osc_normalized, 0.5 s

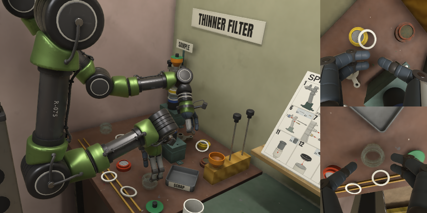R 349 -159 61, 0 0 -100, -17 -99 0, 64, tips 0 -41 140, 12 40 141, -12 40 141. L 630 -58 89, 27 -22 -94, -73 -68 -5, 14, tips 0 16 130, 12 -15 130, -12 -15 131. Base. Camera -112 -847 695, 52 74 -42, 83 -56 5

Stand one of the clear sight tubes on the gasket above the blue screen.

[0.000, 0.000, 0.000, 0.000, 0.000, 0.000, 0.00, 0.000, 0.000, 0.000, 0.000, 0.000, 0.000, 0.000, 0.000, 0.000, 0.050, 0.006, -0.051, -0.026, -0.043, 0.562, 0.78, 0.000, 0.000, 0.000, 0.000, 0.000, 0.000, 0.000, 0.000, 0.000, 0.000, 0.000, 0.000]
